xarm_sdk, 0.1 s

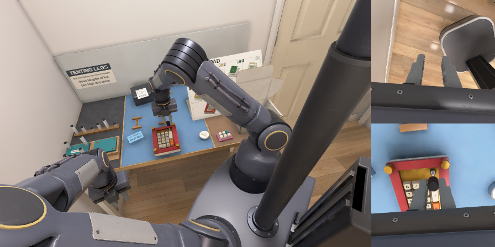R 505 -193 943, 0 0 -100, -69 -73 0, 17. L 383 201 974, 0 0 -100, -50 -87 0, 27. Base. Camera 0 252 1590, 47 -53 -71, -81 -58 -10
right.set_servo_cartesian([505.4, -192.7, 943.1, 180.0, -0.2, -43.5])
right.set_gripper_position(134)
left.set_servo_cartesian([382.6, 201.1, 974.5, 179.9, 0.0, -29.9])
left.set_gripper_position(212)
base.move(0.0, 0.0, 0.0)

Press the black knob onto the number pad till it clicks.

right.set_servo_cartesian([505.3, -192.1, 932.1, 180.1, -0.2, -43.5])
right.set_gripper_position(69)
base.move(-0.1, -0.1, 0.0)
